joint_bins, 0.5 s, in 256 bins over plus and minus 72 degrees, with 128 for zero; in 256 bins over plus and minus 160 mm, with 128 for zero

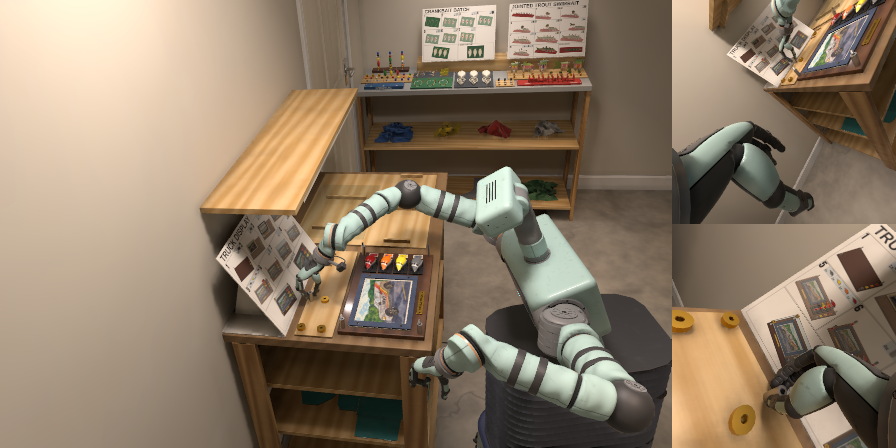R joints 125 51 -97 70 106 -66 64, 744 -132 36, 0 0 -100, 100 9 0, 10, tips 13 28 105, 20 49 105, 6 50 106. L joints 115 117 -74 119 138 -75 17, 481 337 110, 0 0 -100, -82 57 0, 41, tips 13 -2 104, 12 -76 105, 5 -37 62. Torso joints 85. Base. Camera 630 1187 1085, 1 -85 -53, -99 5 -10

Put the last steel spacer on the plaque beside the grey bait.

128 128 128 128 128 128 128 0 129 134 126 128 125 127 127 125 126 128 128 128 128 128 128 128 132 128 128 128 128 128 128 128 128 128 128 128 128 128
